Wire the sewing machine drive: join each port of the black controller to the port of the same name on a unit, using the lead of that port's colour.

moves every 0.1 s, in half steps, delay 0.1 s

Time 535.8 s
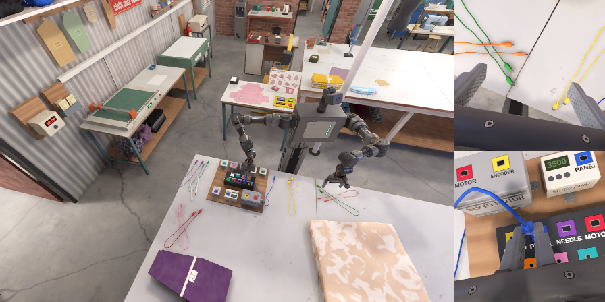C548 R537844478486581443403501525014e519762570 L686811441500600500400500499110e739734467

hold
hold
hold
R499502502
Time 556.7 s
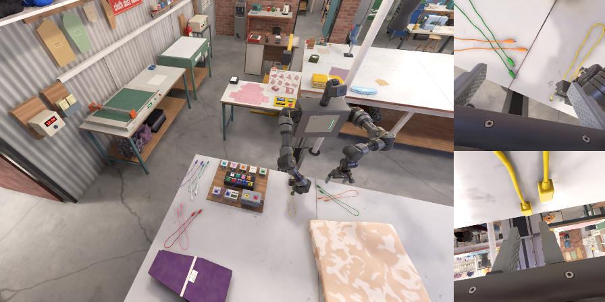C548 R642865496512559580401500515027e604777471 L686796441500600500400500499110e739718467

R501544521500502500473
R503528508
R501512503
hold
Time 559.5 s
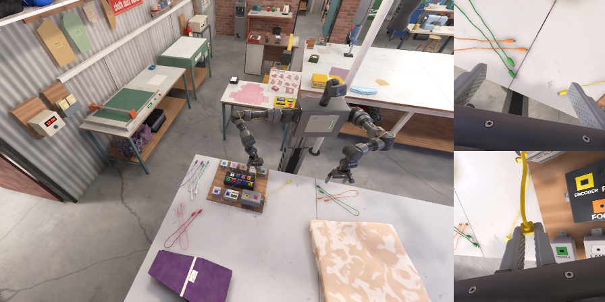C548 R561823481532589467413542528014e518742558 L686796441500600500400500499110e739718467

R440562482465504570500
R457578488472500553500
R471588495483500536500
R485578499491500518500
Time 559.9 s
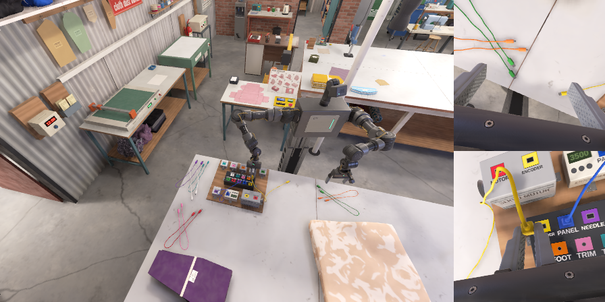C548 R549835477491584447404506526014e518744557 L686796441500600500400500499110e739718467

R495560502
R502534501
hold
hold
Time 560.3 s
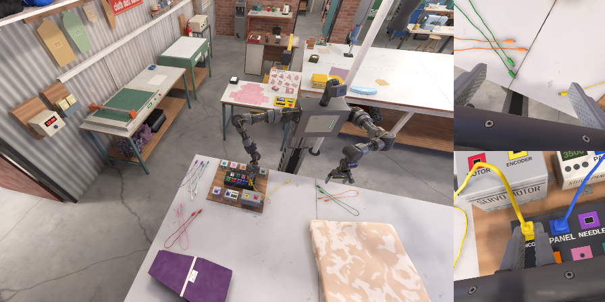C548 R546847477485581444403500526014e519748551 L686796441500600500400500499110e739718467

hold
hold
hold
hold
R503500499
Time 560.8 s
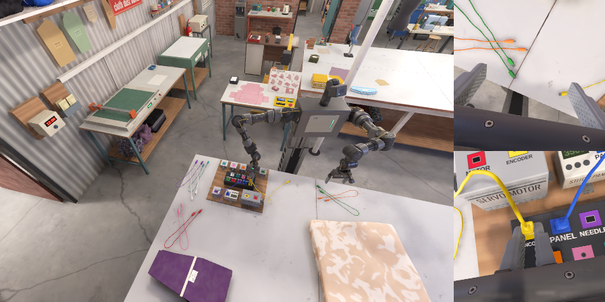C548 R546847477485581444403500526014e519748550 L686796441500600500400500499110e739718467

hold
hold
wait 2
R500504500
R500510500
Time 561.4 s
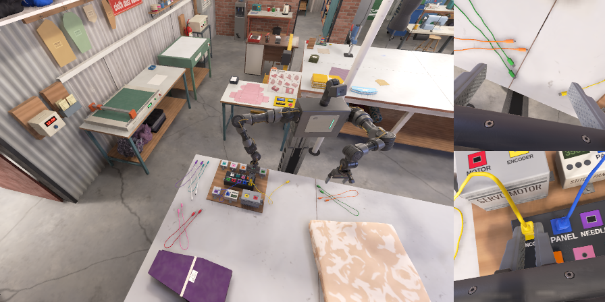C548 R547848477485581444403500526014e519748550 L686796441500600500400500499110e739718467

R500512500
R502512501
R502512501
R500512500
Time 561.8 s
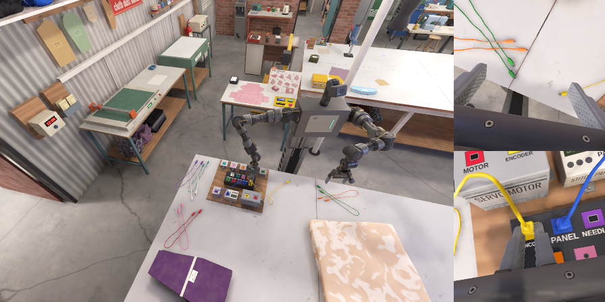C548 R547850477485581444403500526014e519749549 L686796441500600500400500499110e739718467

R500510500
R500510500
R502510501
R502512501
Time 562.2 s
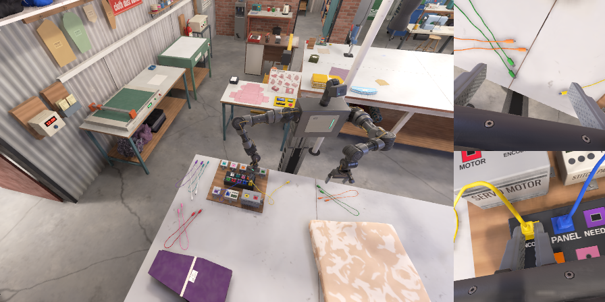C548 R547852477485581444403500526014e519751548 L686796441500600500400500499110e739718467

R501512503
R501514503
R501518503
R501518503
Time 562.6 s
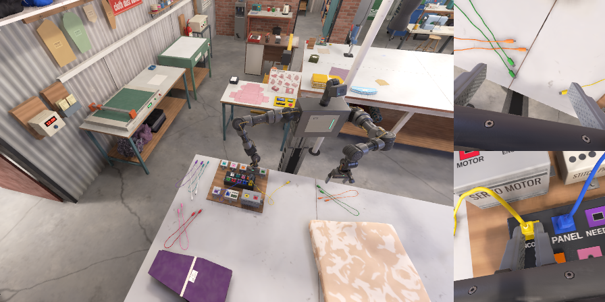C548 R547853477484581443403500526014e520752547 L686796441500600500400500499110e739718467

R501520503
R499524502
R499528502
R499528502
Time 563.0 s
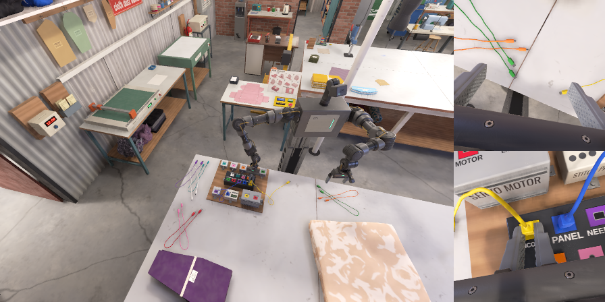C548 R547854477484580442404500526014e520753546 L686796442500600500400500499110e739718467

R501526503
hold
R501524503
R501518503
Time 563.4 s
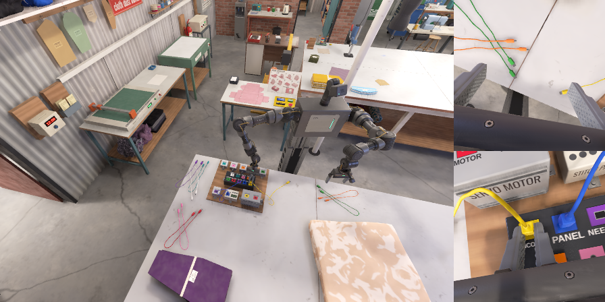C548 R547855477484579442404500527014e520753545 L687796442500600500400500499110e739718467

R501514503
R501508503
R502504501
R502498501
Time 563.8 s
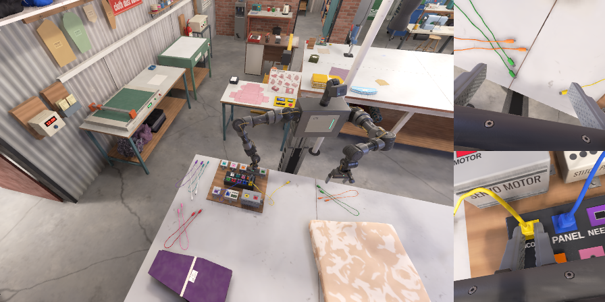C548 R547855477484580442403500526014e520753546 L686796441500600500400500499110e739718467

hold
R502496501
hold
hold
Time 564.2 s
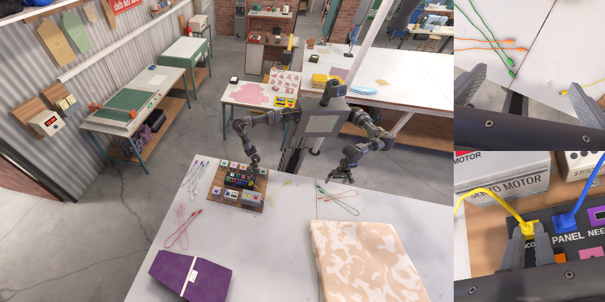C548 R547855477485581444403500526014e520752546 L686796441500600500400500499110e739718467

R502498501500500500513
R501496503
R504480511
R502456519
R494424517
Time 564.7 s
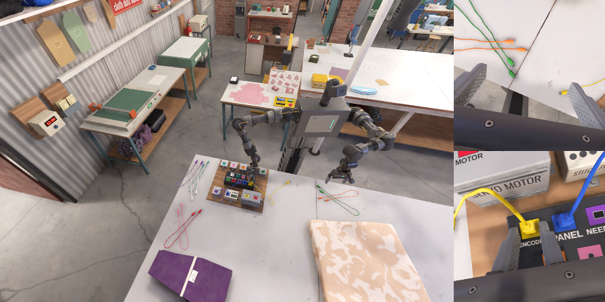C548 R547853478485581444403500526027e520751547 L686796441500600500400500499110e739718467

R481400507
R474388494
R469392485
R474414485
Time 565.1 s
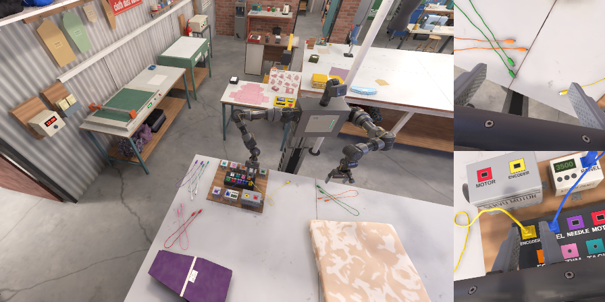C548 R544833479485581443403500526027e518743559 L686796441500600500400500499110e739718467

R478442490
R489470495
hold
hold
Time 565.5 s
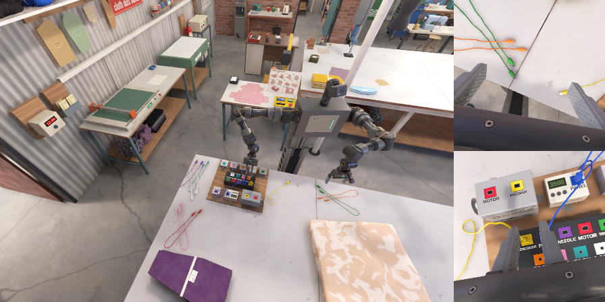C548 R540823477485581444403500526027e519739565 L686796441500600500400500499110e739718467

hold
B500500502
B500500507
B500500514
B500500522
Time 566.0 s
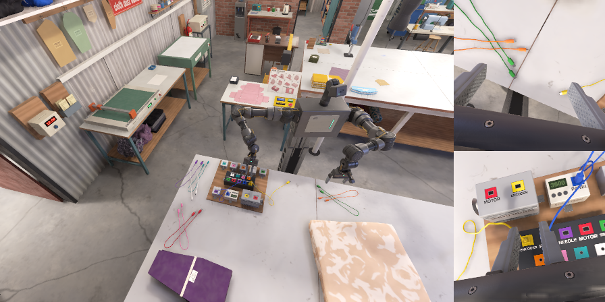C548 R540823476485581443403500525027e519739564 L687796441500600500400500499110e740718468

R504498497 L504500500 B500500530
B500500537
B500500543
B500500550
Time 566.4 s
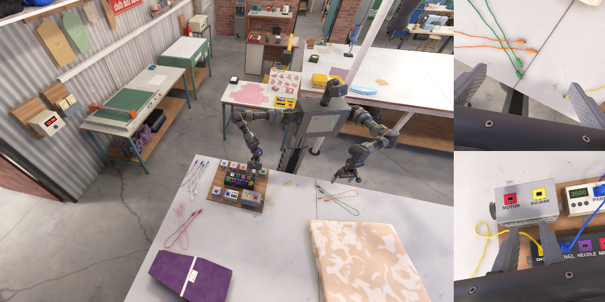C548 R549823465490581442401500517027e520739550 L698796442500600500400500490110e749718473

L502500501 B500500556
R503500499 B500500561
B500500566
B500500571
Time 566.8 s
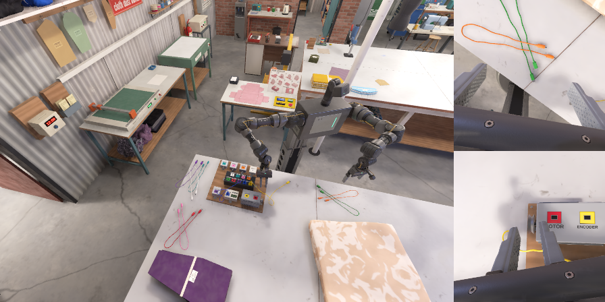C548 R569823445500581442400500501027e527739525 L719796447500600500403500474110e765718486

L504500502 B500500575
B500500579
B500500580
B500500583
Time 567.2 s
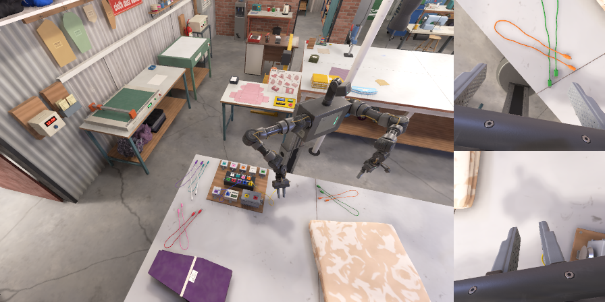C548 R601823424512581443402500479027e542739493 L747796460500600500411500454110e783718507

B500500585
R502498501 B500500586
B500500586
B500500585
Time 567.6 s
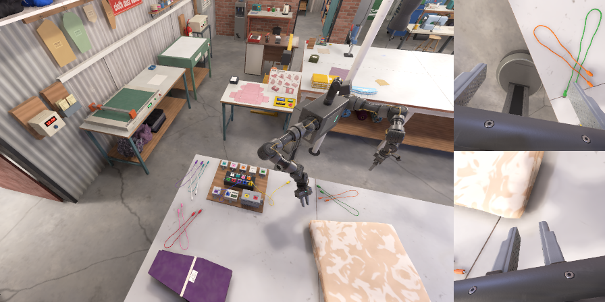C548 R641823410526581448411500455027e567739461 L774796481500600500426500433110e797718536

B500500584
B500500581
B500500579
B500500575
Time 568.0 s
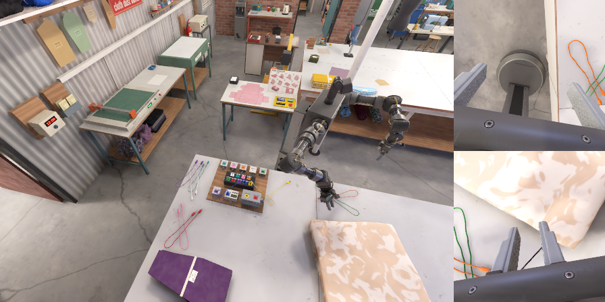C548 R684823406538581456424500434027e599739437 L795796507500600500444500417110e803718566

R497500501 B500500572
B500500568
B500500563
B500500558
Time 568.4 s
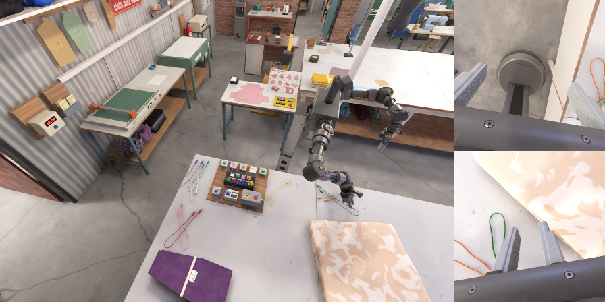C548 R720823411547581465440500420027e631739423 L807796534500600500464500407110e803718593

L498500499 B500500552
B500500545
R498500499 B500500538
B500500531
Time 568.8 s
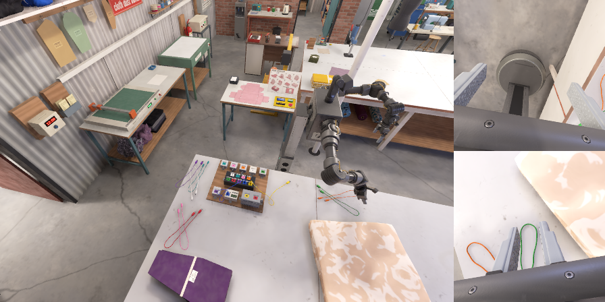C548 R746823420552581473454500411027e655739418 L812796555500600500479500402110e798718613

R496500498 B500500525
L499498497 B500500517
R496500498 B500500509
B503500503
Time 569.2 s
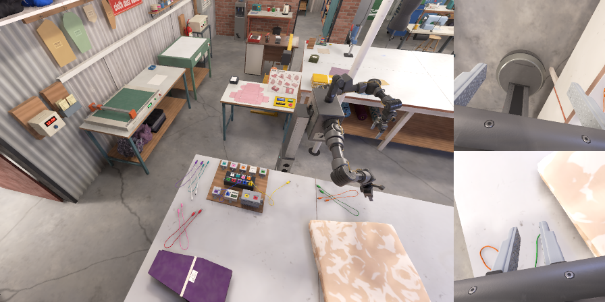C548 R757823426554581477461500408027e667739417 L813796565500600500486500401110e795718622

B512500500
B526500500
B540500499
B552500500
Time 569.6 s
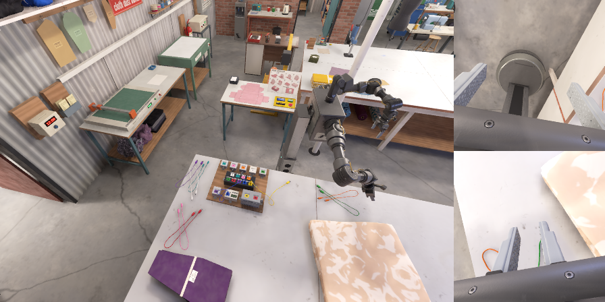C548 R761822425554581477461500408027e673739416 L816795565501600500487500401110e800718622

R515504501 B559500500
B561500500
B561500500
B554500500
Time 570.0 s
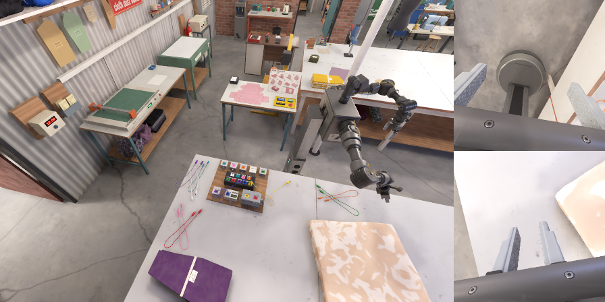C548 R787823422554581477461500408027e697739413 L843796562500600500487500401110e823718618

B547500500
B535500500
B521500500
L493498501 B507500499
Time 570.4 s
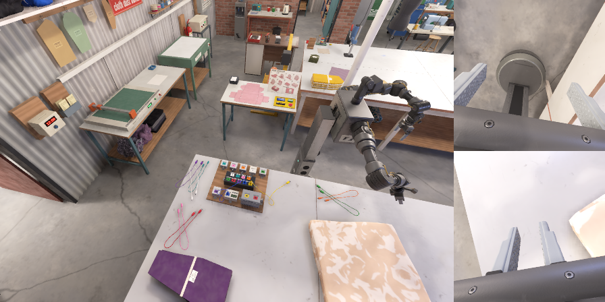C548 R807823419554581477461500408027e717739410 L863796559500600500487500401110e843718616

B500500494
B499500485
B500500476
R501502498 B500500467
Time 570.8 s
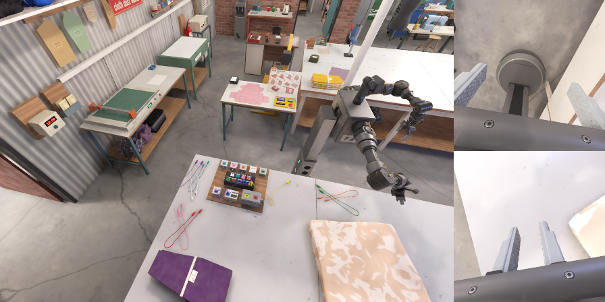C548 R805823418553581476459500409027e716739410 L863796557500600500485500401110e846718613

L509504495 B500500460
R501502498 B500500452
B500500445
R491498500 L491496500 B500500438
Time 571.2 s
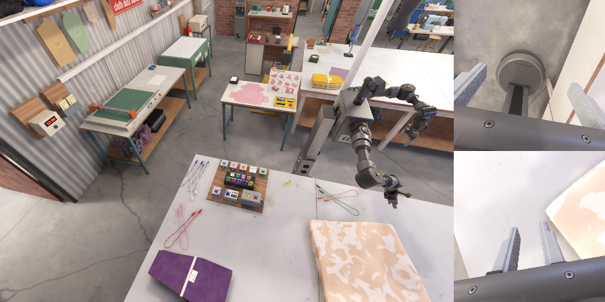C548 R788823410550581470449500414027e697739413 L862796541500600500474500403110e850718599

B500500432
R498500499 B500500428
B500500425
L503500499 B500500421
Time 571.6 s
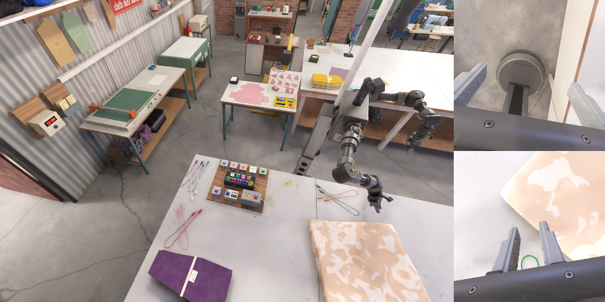C548 R754823401544581461433500425027e667739422 L852796515500600500455500411110e854718575

B500500417
B500500417
B500500417
R499498502 L499500502 B500500417
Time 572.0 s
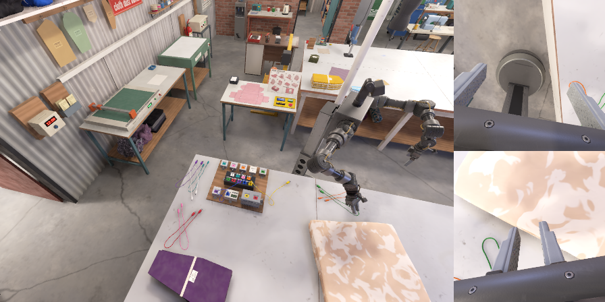C548 R713823400533581452417500444027e633739441 L836796487500600500435500424110e851718544

B500500417
B500500419
B500500423
B500500428
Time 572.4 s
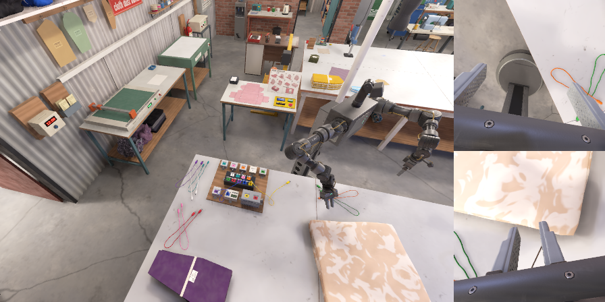C548 R672823409520581445406500465027e605739469 L812796463500600500419500442110e841718515

B500500431
B500500437
B500500444
R503500499 L504500502 B500500451
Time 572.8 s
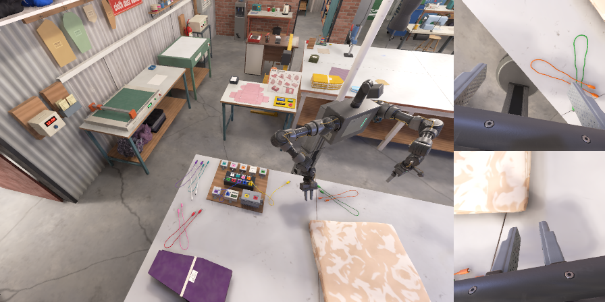C548 R641823424509581442401500485027e587739496 L789796448500600500409500460110e828718494

B500500458
R503500499 B500500467
B500500475
R504498500 B500500483
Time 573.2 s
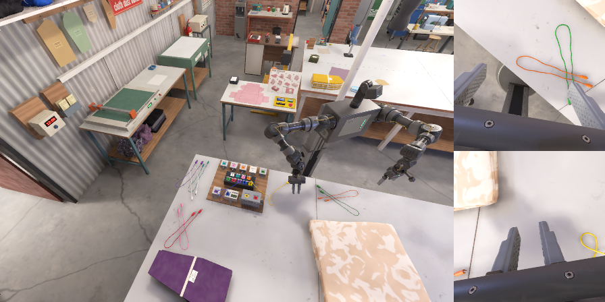C548 R623823436501581442400500498027e578739514 L773796442500600500404500472110e817718482

R505498498 L504500502
hold
L504500500
hold
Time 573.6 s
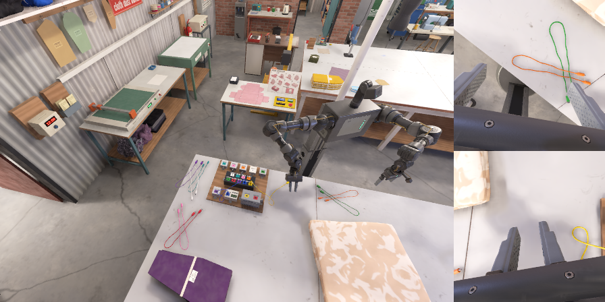C548 R619823439499581442400500501027e577739518 L769796441500600500403500475110e815718479

hold
hold
R501508512511506496500
R504516524521512492500
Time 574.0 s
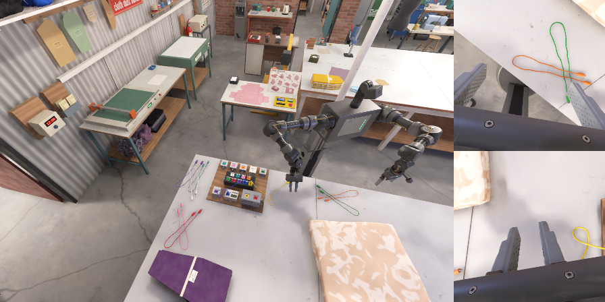C548 R620823439499581442400500501027e577739518 L770796441500600500403500474110e815718479

R507524541535520486500
R508532557550526479500
R509540569559530473500
R510544576563534470500
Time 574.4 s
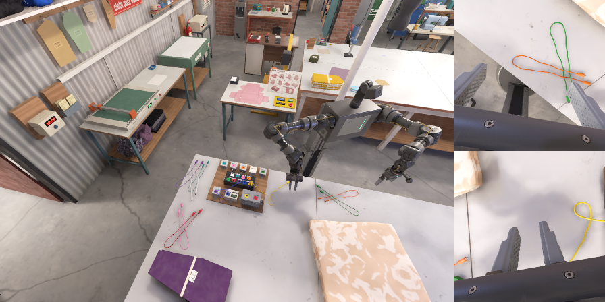C548 R621827446502592460401507513027e578740513 L770796441500600500403500474110e815718479

R510546578566536469500
R510544576566536467500
R511544574565536466500
R511544574561538465500
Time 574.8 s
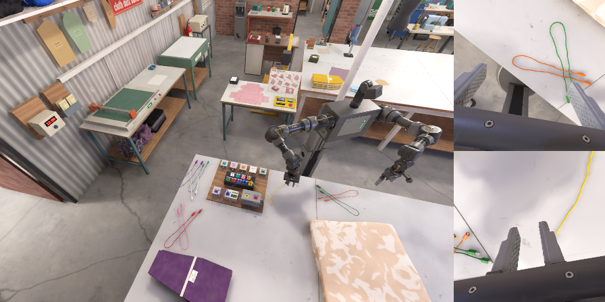C548 R623836461517599500410516541027e580743507 L770796441500600500403500474110e815718479

R510544576561538465500
R510544576559540464500
R511546574557540463500
R510552573555540464500
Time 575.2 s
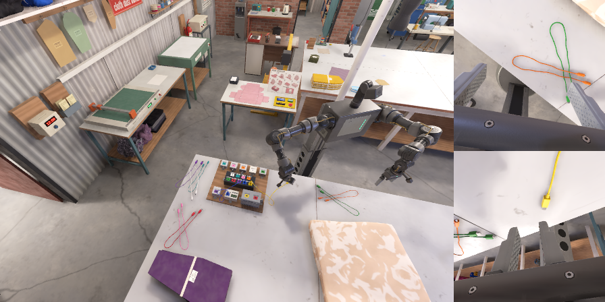C548 R625845475544584531428512569027e582748502 L770796441500600500403500474110e815718479

R509568560543532470500
R506580543530524479500
R504574524517512488500
R502554510
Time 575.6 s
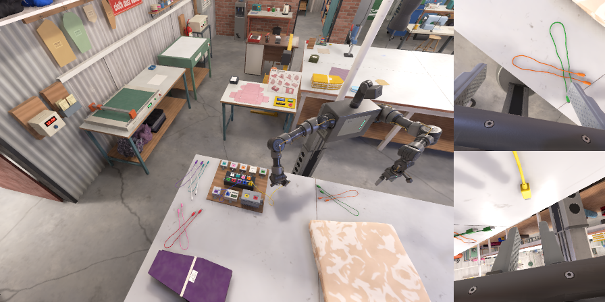C548 R626858487567561541447501585027e586759495 L770796441500600500403500474110e815718479

R502528501
hold
hold
R502500501500502500500
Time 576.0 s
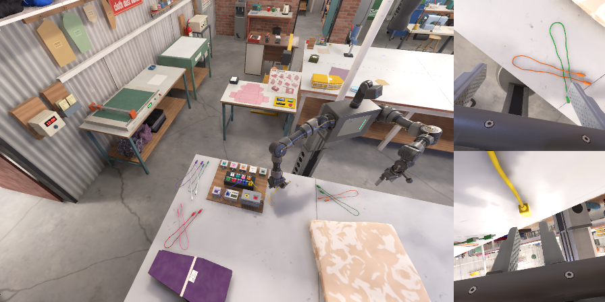C548 R627865488570559542449500586027e590766493 L770796440500600500403500474110e815718479

R500500500
hold
hold
hold
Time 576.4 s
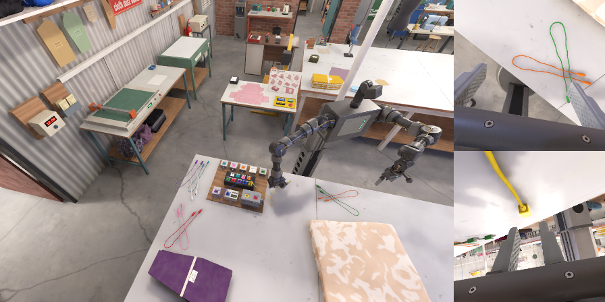C548 R626865488570559541450500586027e589766493 L770796441500600500403500474110e815718479

hold
R499498502
hold
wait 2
R519514507e503502495
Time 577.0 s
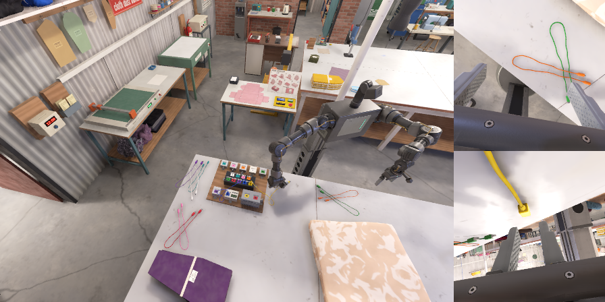C548 R626865488570559541450500586027e589766493 L770796441500600500403500474110e815718479

R534530512498500499500
R536542513
R523542508500500500473
R512530503
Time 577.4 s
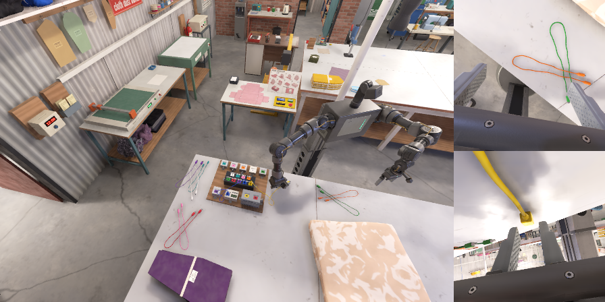C548 R632871490570558541449500586027e590768492 L770796441500600500403500474110e815718479

hold
hold
R500502500
R500482500497500501500
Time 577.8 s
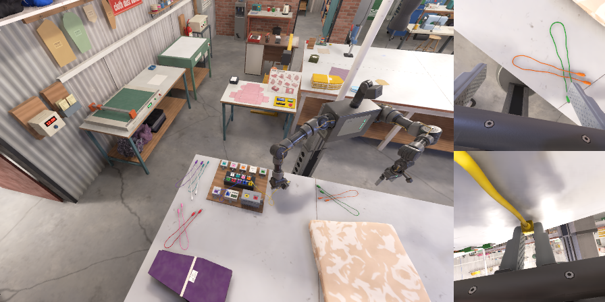C548 R632873490570558541450500586014e592771491 L770796441500600500403500474110e815718479

R498456499496498503500
R493418497489496504500
R487394494482494505500
R479374492472492509500
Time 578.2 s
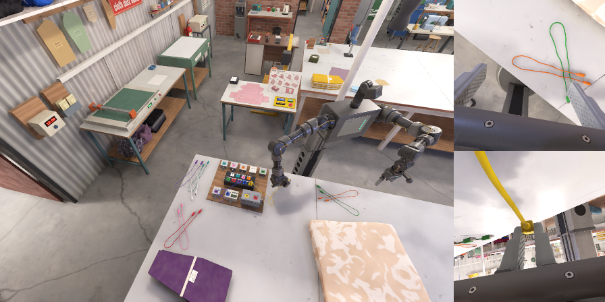C548 R631863490568562539448503585014e588763495 L770796440500600500403500474110e815718479

R472364489464488511500
R465360486456488513500
R458366482456488513500
R443378475453488515500e485422610
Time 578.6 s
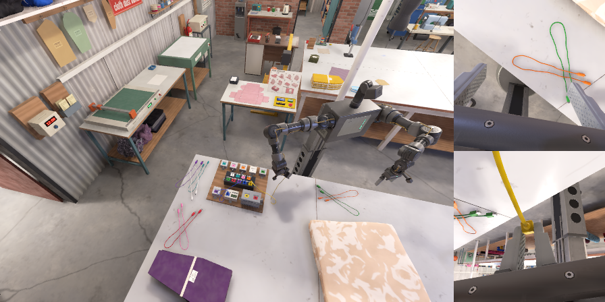C548 R626836487560576526441520578014e578741513 L770796441500600500403500474110e815718479

R424392464452486517500
R403416452452486522500
R387440444454486522500
R378464440456486523500
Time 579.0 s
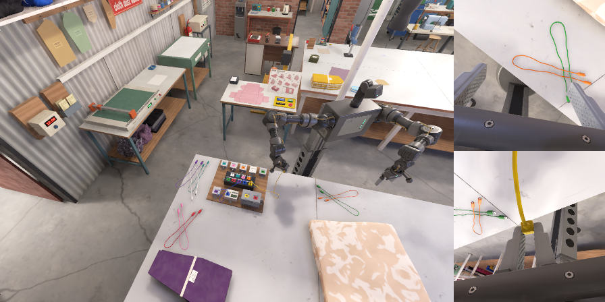C548 R610817480548588504431535563014e576727532 L770796441500600500403500474110e815718479

R373482437459488527500
R373498437460488528500
R372510439462490529500
R372522439466490530500
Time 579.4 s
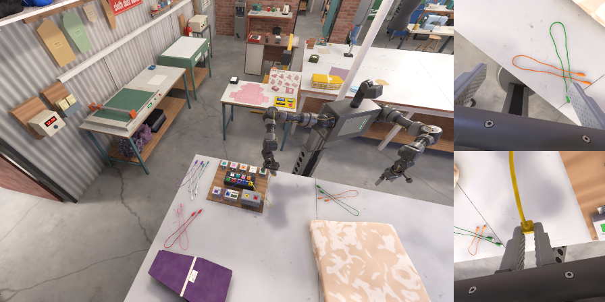C548 R585813468533593483420538546014e577723536 L770796441500600500403500474110e815718479

R374530440467492533500
R374536438468492536500
R374540438466492539500
R376546439466492548500
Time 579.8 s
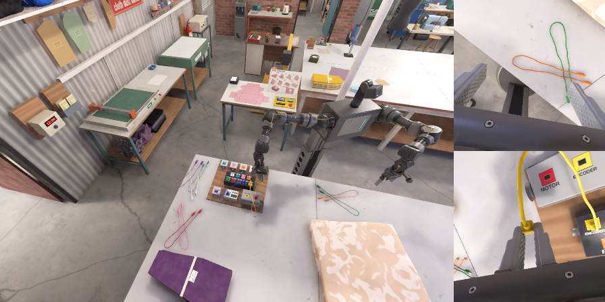C548 R560819456515592463410528533014e576726533 L770796441500600500403500474110e815718479

R386552446466494553500
R411566458471496546500
R439580471479498534500
R471576482489498519500
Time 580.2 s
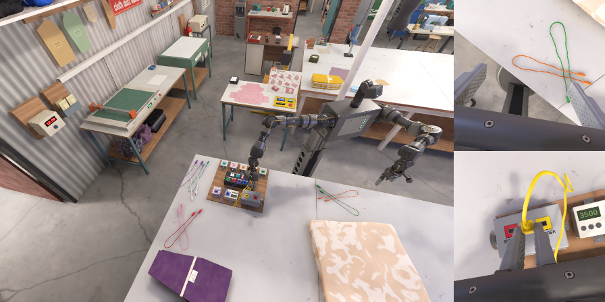C548 R540830447490583446403505526014e576733528 L770796441500600500403500474110e815718479

R491560491
R501534498
R502512501499500502500
hold
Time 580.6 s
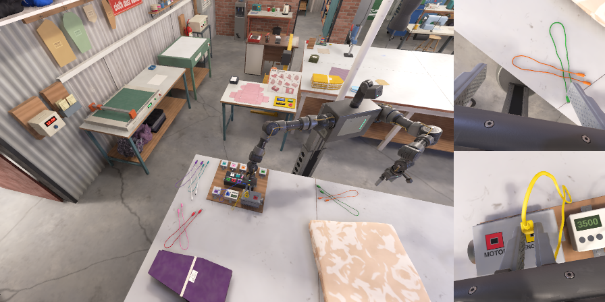C548 R537840445486581443403501525014e577740521 L770796440500600500403500474110e815718479

hold
R502500501
hold
hold
